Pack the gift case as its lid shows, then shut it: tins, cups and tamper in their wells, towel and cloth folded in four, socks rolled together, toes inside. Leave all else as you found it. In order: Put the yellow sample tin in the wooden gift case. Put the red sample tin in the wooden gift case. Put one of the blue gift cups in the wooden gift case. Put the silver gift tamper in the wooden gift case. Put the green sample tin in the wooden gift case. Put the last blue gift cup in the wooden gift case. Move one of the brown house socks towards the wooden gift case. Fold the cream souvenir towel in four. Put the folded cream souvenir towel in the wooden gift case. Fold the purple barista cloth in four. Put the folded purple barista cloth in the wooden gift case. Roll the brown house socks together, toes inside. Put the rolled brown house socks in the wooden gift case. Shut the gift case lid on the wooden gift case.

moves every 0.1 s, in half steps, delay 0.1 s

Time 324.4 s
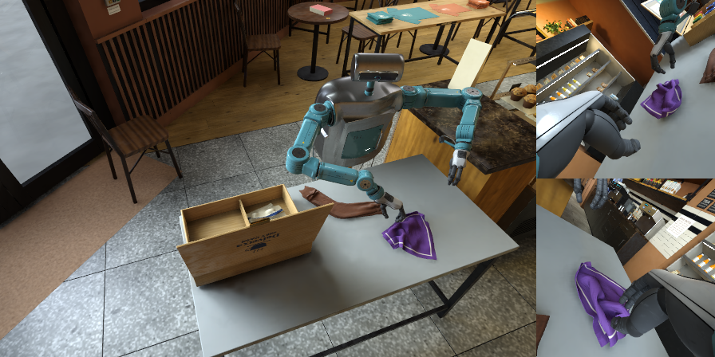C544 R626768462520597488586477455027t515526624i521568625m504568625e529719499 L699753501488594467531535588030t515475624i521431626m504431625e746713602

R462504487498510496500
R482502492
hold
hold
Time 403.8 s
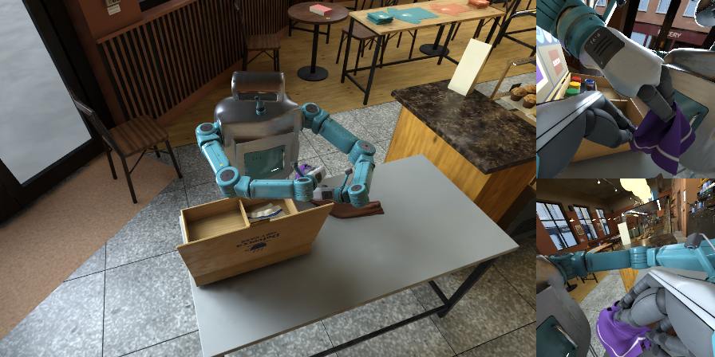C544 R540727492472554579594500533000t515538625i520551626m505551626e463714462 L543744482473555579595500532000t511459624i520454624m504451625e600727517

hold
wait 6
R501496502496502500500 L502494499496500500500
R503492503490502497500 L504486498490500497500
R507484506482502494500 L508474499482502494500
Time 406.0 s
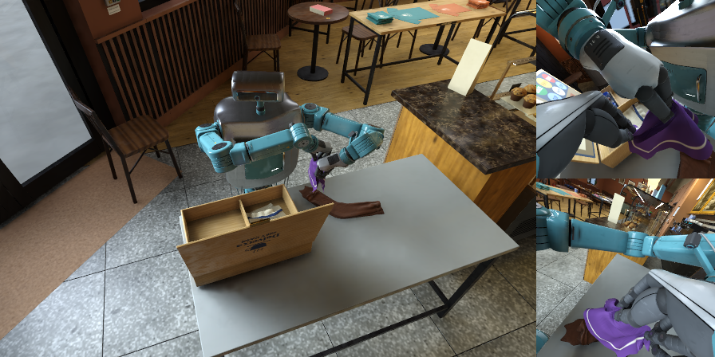C544 R549714497494597525598500521000t515538625i520551626m505551626e460684467 L553719479494597525598500521000t511457623i521452625m504450625e607708524

R513484512469506493500 L511464506469506493500
R509488507479504496500 L508474503477504497500
R507494506486502497500 L504486500486502497500
L502492499
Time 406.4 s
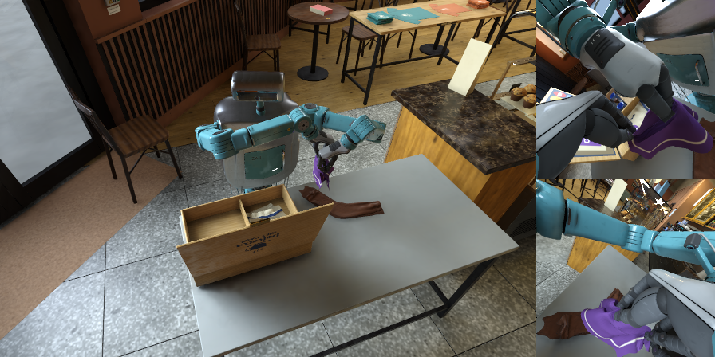C544 R552711498499600504599500517000t515538625i520551626m505551626e461675472 L555712479499600504599500517000t511456623i521452625m504450625e609704528

hold
hold
hold
hold
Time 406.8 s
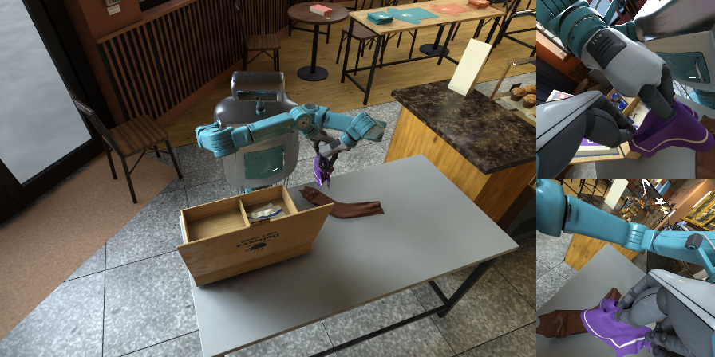C544 R553711498500600500599500516000t515538625i520551626m505551626e461674473 L555711479500600500599500516000t511457623i521452625m504450625e610704528

Rt503526489
Rt502518492i500490495m499498497
Rt501501497i501505499m499508499
Rt500490500i501516501m499514500
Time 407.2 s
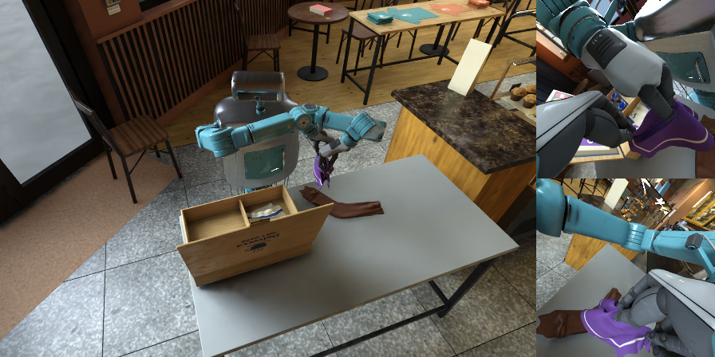C544 R553711498500600500599500516000t515538625i520552626m505551625e461674472 L555711479500600500599500516000t511456623i521452625m504450625e610704528

Rt500487500i501515499m500515500
Rt500488501i500512500m500511501
Ri500504499m500505500
Rt500499500m500501500
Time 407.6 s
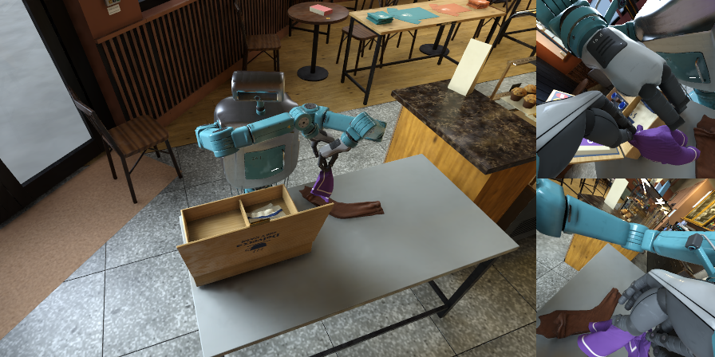C544 R553711498500600500599500516021t515529624i521566625m504565625e461674472 L555711479500600500599500516000t511456623i521452625m504449625e610704528

Ri500499500
hold
hold
hold
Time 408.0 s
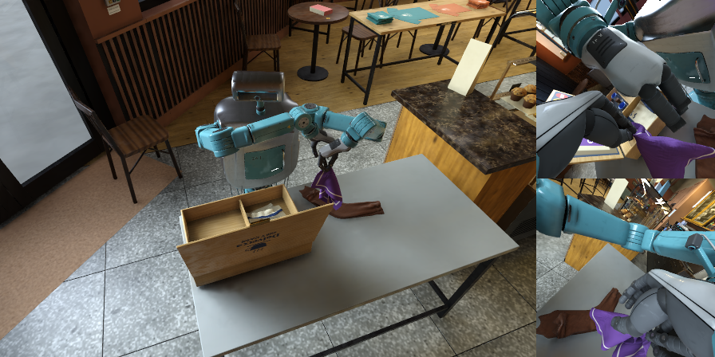C544 R553711498500600500599500516026t515526624i521568625m504568625e461674472 L555711479500600500599500516000t511456623i521452625m504449625e610704528

hold
hold
hold
R497494503t500498500i500502500m500501500
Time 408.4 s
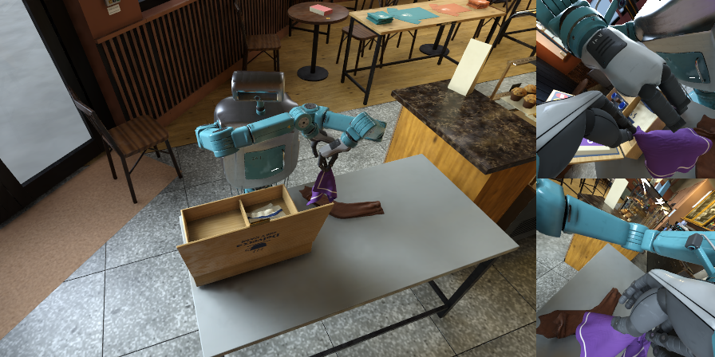C544 R553711498500600500599500516026t515526624i521567625m504568625e461674472 L555711479500600500599500516000t511456623i521452625m504449625e610704528

R492488508
R484478513500502500500e483480507 L500500500
R472474516500504500500 L500500500498502501500
R454480508503508501500 L503500501497502499500
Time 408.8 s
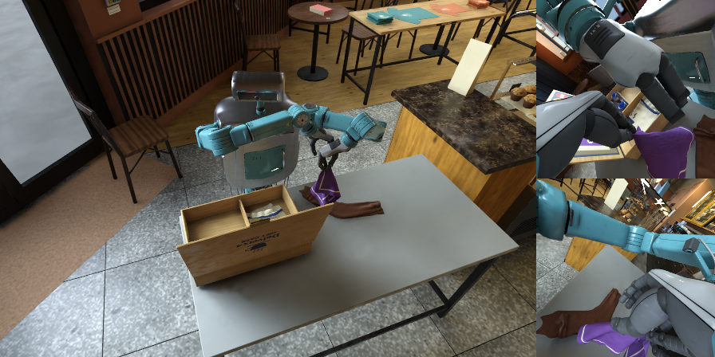C544 R551709500500600500599500516029t515525624i521569625m504569625e459672473 L555711479500600500599500516000t511456623i521452625m504449625e610704528

R436490498504512500500 L503500503497504499500
R424500488506514500500 L505500502496506500500
R417504482509518501500e413496484 L505500502496506500500
R418508480510520503500e410500487 L505500502493506499500
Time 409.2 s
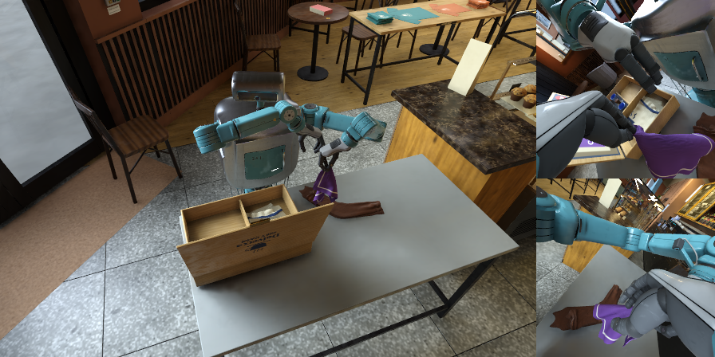C544 R538706500501600503600499508029t515525624i521569625m504569625e447669471 L556711479500600498599500513000t511456623i521452625m504449625e610704528

R424510477511520500500e416508489 L504500505491510499500e506498508
R440516471513520499500e430518488 L506500508489516500500
R459522463517520499500e443524487 L506500510486520502500
R474526457519522499500 L507500512479522502500
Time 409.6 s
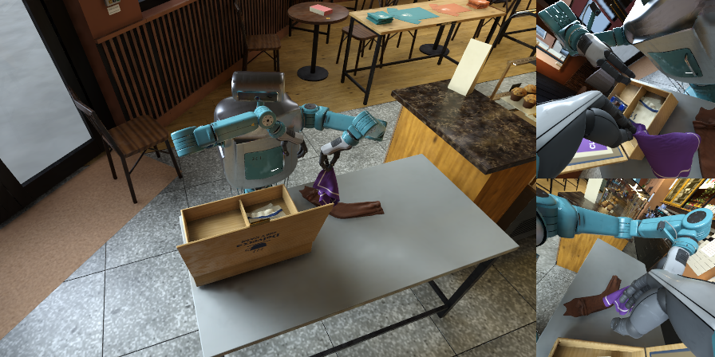C544 R524708496502600510600498494029t515525624i521569625m504569625e429671468 L557711480500600493600500507000t511456623i521452625m504449625e611705530

R481528454520524496500 L506502515477526503500
R483528453519524494500 L506502515477528503500
R485528452519524494500 L506500515477528503500
R485528452522524495500 L506500515477526503500
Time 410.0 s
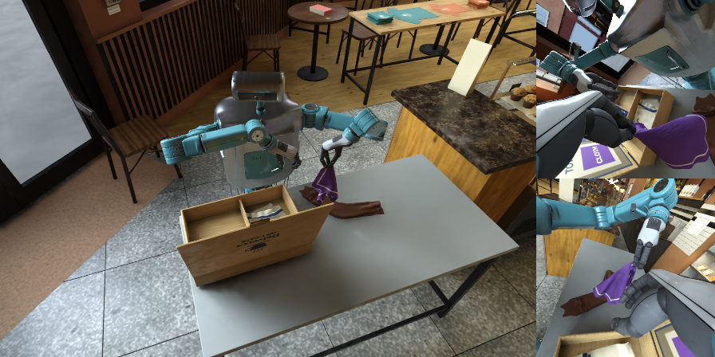C544 R518714486508597525597498475029t515525624i521569625m504569625e419678466 L558711482495597476599502486000t511455623i521452625m504449625e613708534

R485528454522524495500 L506502515478526505500
R493528457521522493500 L503502514479526507500
R504526462520522492500 L503502514477526507500
R517524467520520490500 L501502513478526509500
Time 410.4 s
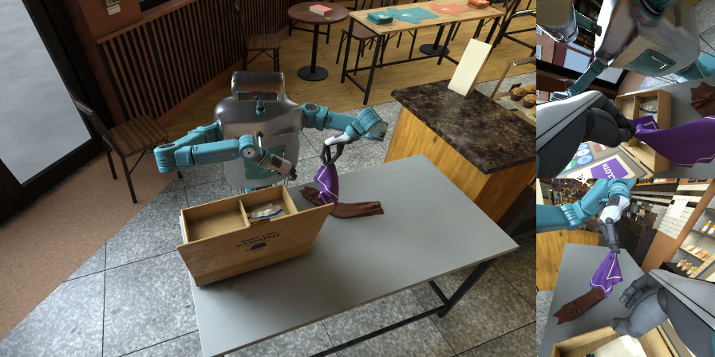C544 R515720477518591538591499459029t515525624i521569625m504569625e412686464 L559711485485591462594501467000t511454623i521453625m504448626e615711537

R526520470519520488500e501518493 L499502513479526511500
R530522473521520487500e506518493 L496502512479526513500e508520520
R532520474520518485500e505522491 L496502512477524514500t507481492
R531520476520518485500 L496502512479524513500
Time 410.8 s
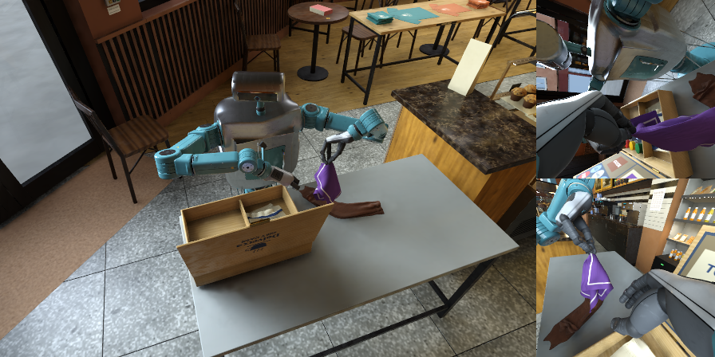C544 R521724471532582547584499445029t515525624i521569625m504569625e412691462 L558711487470582452586501449000t511453622i521453625m504447626e617716541

R528518478519516488500 L497504510481522512500
R521514483513512490500 L498502505486516508500
R513510490508508494500 L498500505492510506500
hold
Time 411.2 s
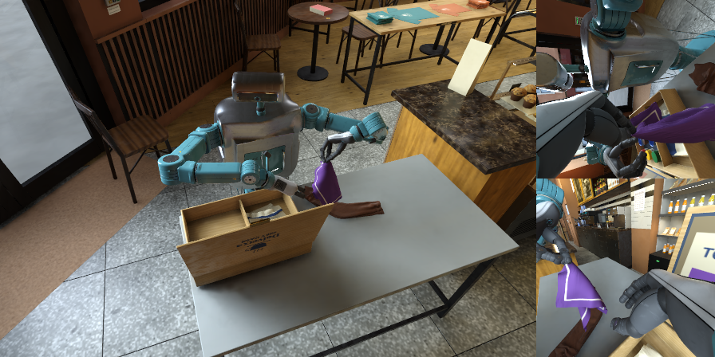C544 R526727466543573553577500437029t515525624i521569625m504569625e414695460 L557711489457573447578501437000t510453622i521453625m504447626e618720544

hold
L500500500500500500500
hold
hold
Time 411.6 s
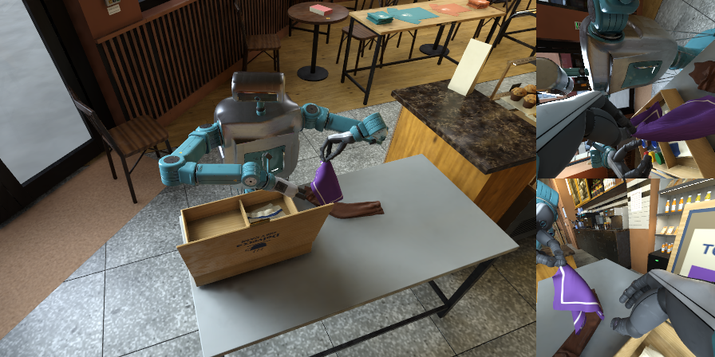C544 R528728466546571554576500435029t515525624i521569625m504569625e414696460 L557711490454571447576500435000t510452622i521453625m504447626e618721544

hold
hold
hold
hold
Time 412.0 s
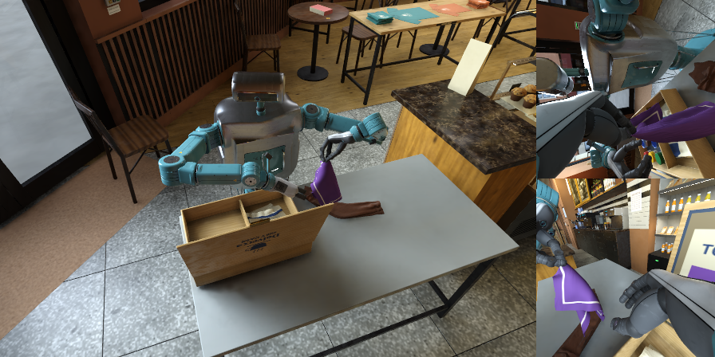C544 R528728466546571554576500435029t515525624i521569625m504569625e414696460 L557711490454571447576500434000t510452622i521453625m504447626e618721544

hold
hold
hold
hold
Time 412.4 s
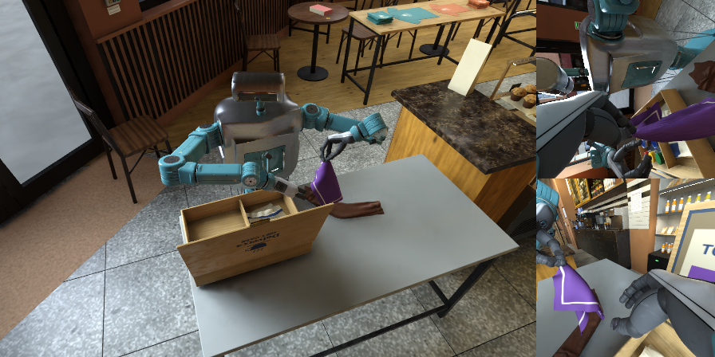C544 R528728466546571554576500435029t515525624i521569625m504569625e414696460 L557711490454571447576500435000t510452622i521453625m504447626e618721544

hold
hold
hold
hold
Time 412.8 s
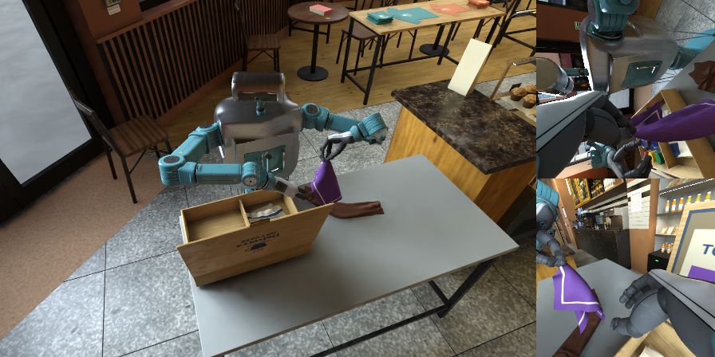C544 R528728466546571554576500435029t515525624i521569625m504569625e414696460 L557711490454571447576500435000t510452622i521453625m504447626e618721544

hold
hold
hold
hold
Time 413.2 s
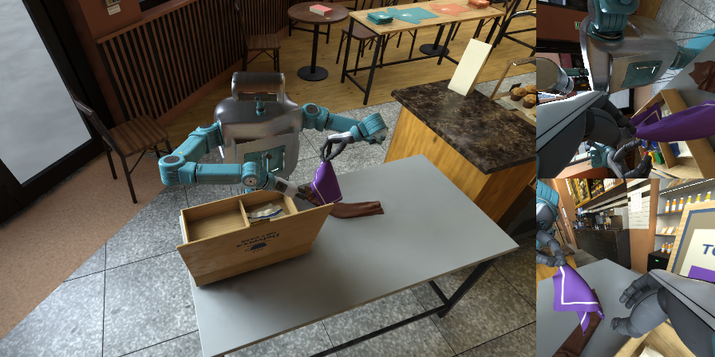C544 R528728466546571554576500435029t515525624i521569625m504569625e414696460 L557711490454571447576500435000t510452622i521453625m504447626e618721544

hold
hold
hold
hold
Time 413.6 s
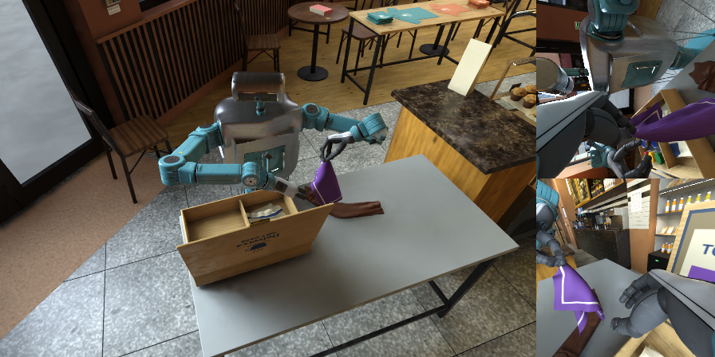C544 R528728466546571554576500435029t515525624i521569625m504569625e414696460 L557711490454571447576500435000t510452622i521453625m504447626e618721544

hold
hold
hold
hold
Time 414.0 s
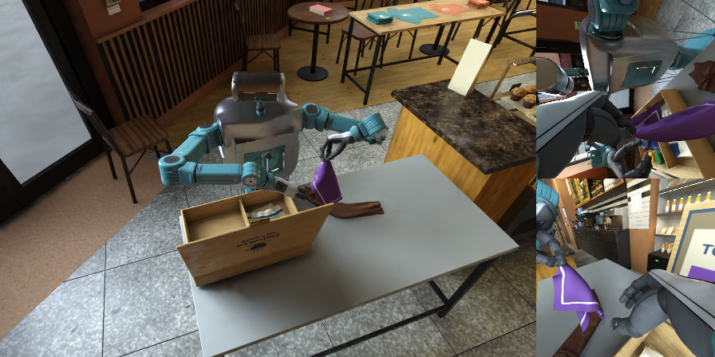C544 R528728466546571554576500435029t515525624i521569625m504569625e414696460 L557711490454571447576500435000t510452622i521453625m504447626e618721544

B500501500
B500505500
B500512500
B500520501
B500528501
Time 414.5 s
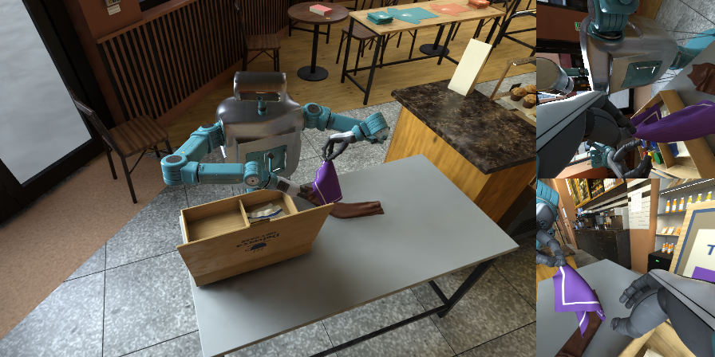C544 R531728467546571554576500435029t515525624i521569625m504569625e416696461 L560711491454571447576500435000t510452622i521453625m504447626e620721545

B500536501
B500542501
B500548501
B500553501
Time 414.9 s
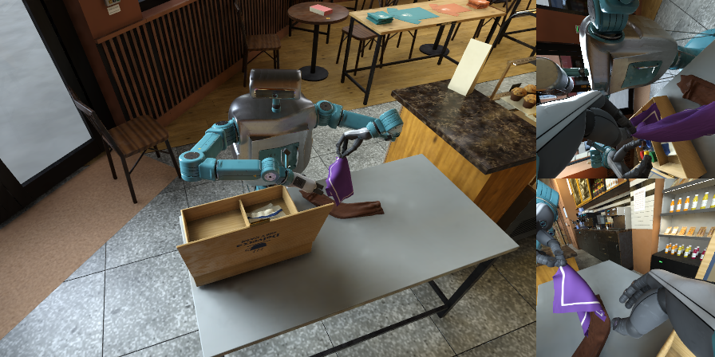C544 R547728472546571554576500435029t515525624i521569625m504569625e431696465 L576711496454571447576500435000t510452622i521453625m504447626e635721550

B500558501
B500562502
B500565502
B500568502
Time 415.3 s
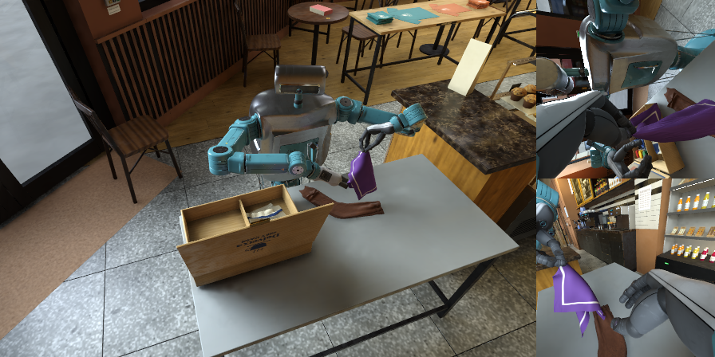C544 R573728481545571554576500436029t515525624i521569625m504569625e456696473 L602711505454571446576500435000t510452622i521453625m504447626e659721559

B500569501
B500569501
B500568502
B500567502
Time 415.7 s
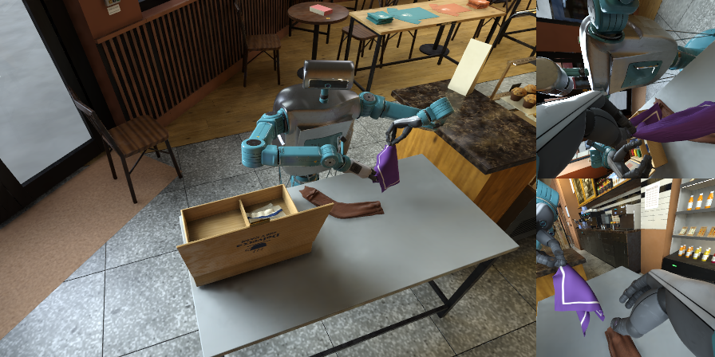C544 R603728491545571554577500436029t515525624i521569625m504569625e485696483 L632711515454571446576500435000t510453622i521453625m504447626e688721569

B500565502
B500562501
B500558501
B500553501
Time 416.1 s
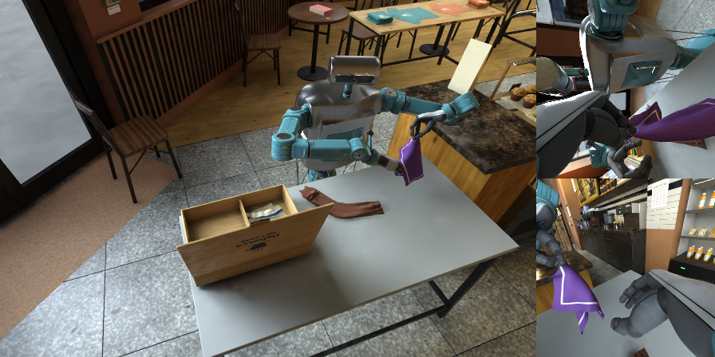C544 R630728501545571554577500436029t515525624i521569625m504569625e514696492 L659711525455571446577500436000t510453622i521453625m504447626e716721580

B500547501
B500541501
B500534501
B500527501
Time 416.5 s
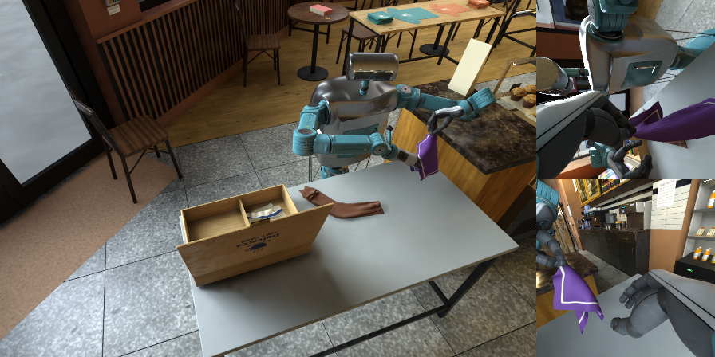C544 R650728508545571555577500436029t515525624i521569625m504569625e534696499 L679711532455571446577500436000t510453622i521453625m504447626e736721587

B500519501
B500511500
hold
hold
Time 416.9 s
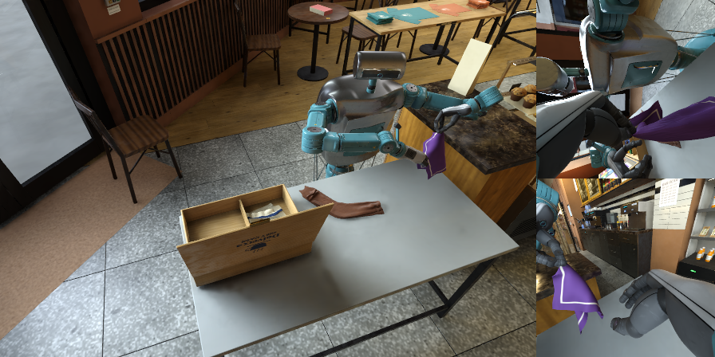C544 R657728510544571555577500437029t515525624i521569625m504569625e543696502 L686711535455571446577500436000t510453622i521453625m504447626e745721591

hold
hold
hold
hold
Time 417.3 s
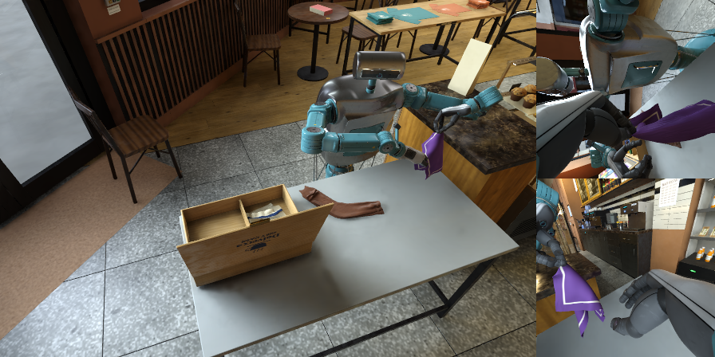C544 R656728510545571555577500437029t515525624i521569625m504569625e543696502 L685711534455571446577500436000t510453622i521453625m504447626e745721591

hold
hold
hold
hold
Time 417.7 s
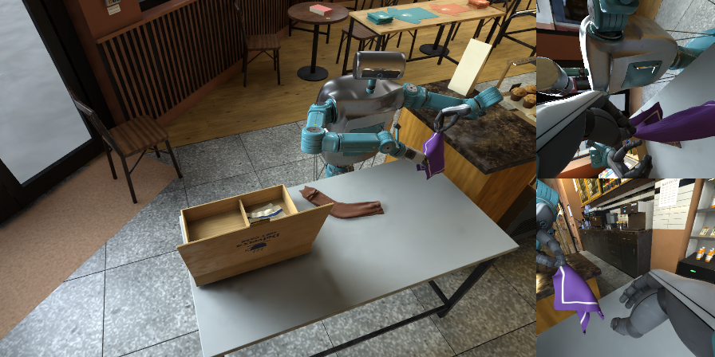C544 R656728510545571555577500437029t515525624i521569625m504569625e543696502 L685711535455571446577500436000t510453622i521453625m504447626e745721591

hold
hold
hold
hold
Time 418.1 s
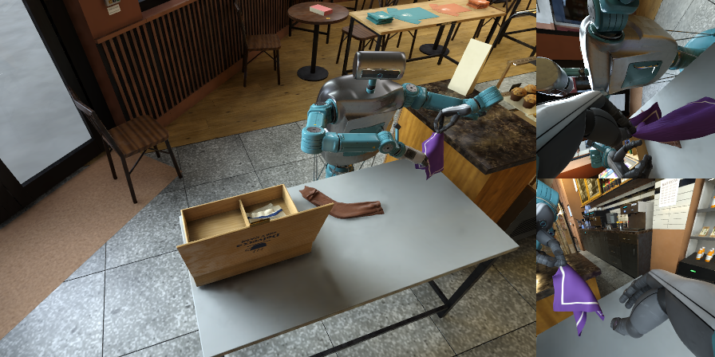C544 R656728510545571555577500437029t515525624i521569625m504569625e543696502 L685711535455571446577500436000t510453622i521453625m504447626e745721591

hold
hold
hold
hold
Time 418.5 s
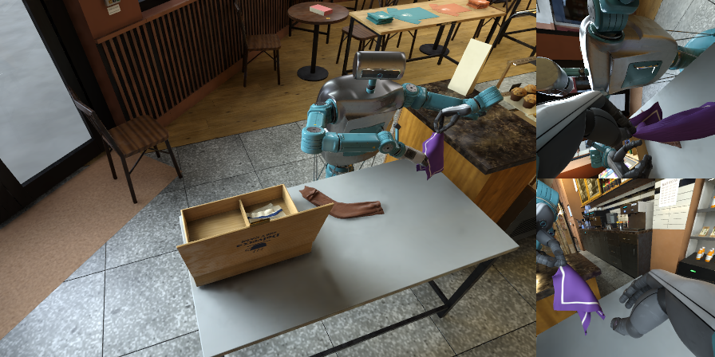C544 R656728510545571555577500437029t515525624i521569625m504569625e543696502 L685711535455571446577500436000t510453622i521453625m504447626e745721591

hold
hold
hold
hold
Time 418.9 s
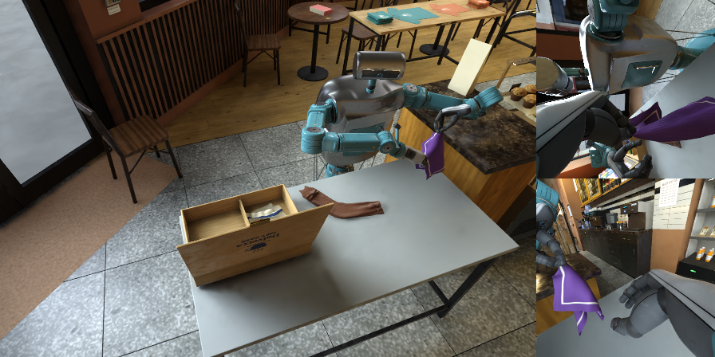C544 R656728510545571555577500437029t515525624i521569625m504569625e543696502 L685711535455571446577500436000t510453622i521453625m504447626e745721591

hold
hold
hold
hold
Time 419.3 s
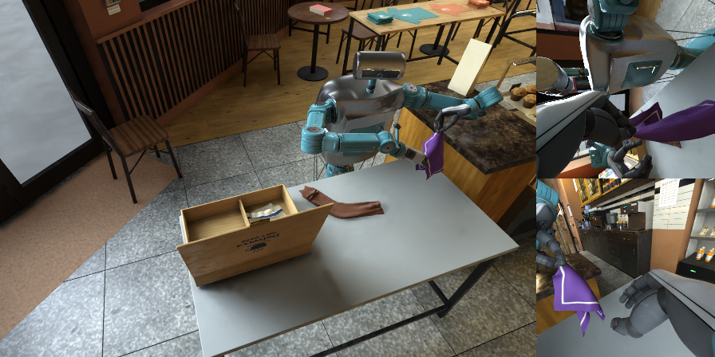C544 R656728510545571555577500437029t515525624i521569625m504569625e543696502 L685711535455571446577500436000t510453622i521453625m504447626e745721591

hold
hold
hold
hold
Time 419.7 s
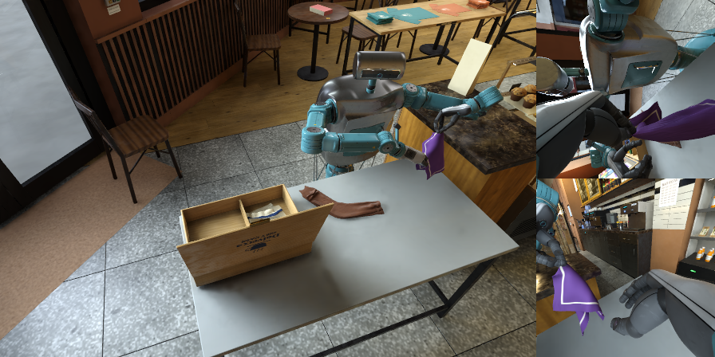C544 R656728510545571555577500437029t515525624i521569625m504569625e543696502 L685711535455571446577500436000t510453622i521453625m504447626e745721591

hold
hold
hold
hold
hold
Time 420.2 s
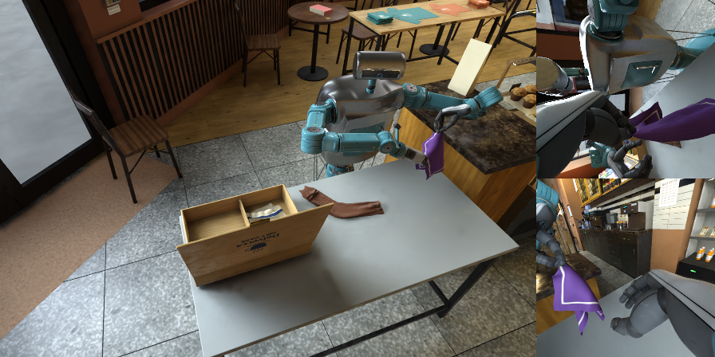C544 R656728510545571555577500437029t515525624i521569625m504569625e543696502 L685711535455571446577500436000t510453622i521453625m504447626e745721591

hold
hold
R498502501496498502500t500497500i500503500m500503500 L500500496
R494502500492496506500t500496500i500504500m500505500 L501502487
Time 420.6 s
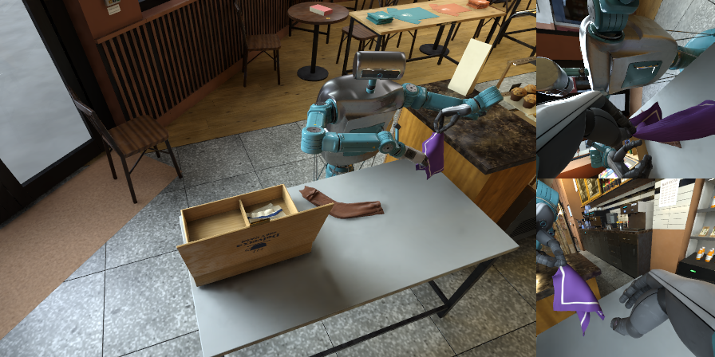C544 R656728510544571555577500437030t515524624i521569625m504569625e543696502 L685711534455571446577500436000t510453622i521453625m504447626e745721591

R487504501483494511500m500504500 L501504476
R483508501476492516500 L502504467
R481510501473490518500 L504506462500502500500
R479510502471488518500 L504506457
